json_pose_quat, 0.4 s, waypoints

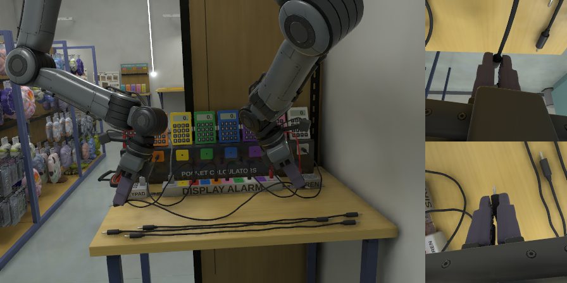R 414 -206 880, 43 -28 -86, -72 -68 -14, 10. L 47 57 862, -34 23 -91, -70 -71 7, 10. Base. Camera -306 -734 1185, 62 75 -22, 76 -65 -4
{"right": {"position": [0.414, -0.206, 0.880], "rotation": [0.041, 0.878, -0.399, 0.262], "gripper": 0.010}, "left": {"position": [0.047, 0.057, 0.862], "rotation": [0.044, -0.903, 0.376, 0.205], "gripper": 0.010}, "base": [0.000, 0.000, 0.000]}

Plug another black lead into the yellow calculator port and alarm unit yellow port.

{"right": {"position": [0.358, -0.110, 0.915], "rotation": [-0.062, 0.840, -0.525, 0.119], "gripper": 0.000}, "left": {"position": [0.072, 0.080, 0.900], "rotation": [0.037, -0.829, 0.542, 0.133], "gripper": 0.000}}
